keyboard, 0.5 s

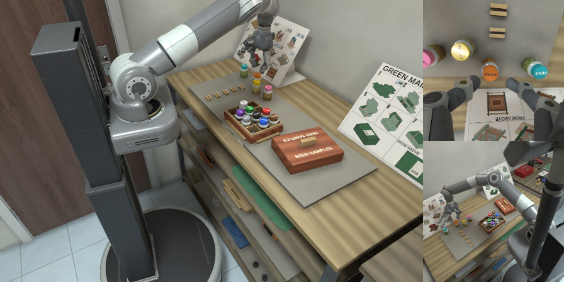R 203 659 1305, -5 99 9, -48 -10 87, 43, tips 0 -35 176, 30 125 157, 0 32 178, -30 125 157. Base. Camera 1633, -2 65 76, 100 3 0

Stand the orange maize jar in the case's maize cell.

> f34 s2 x8 thumb 0 4 0 middle 0 -4 0
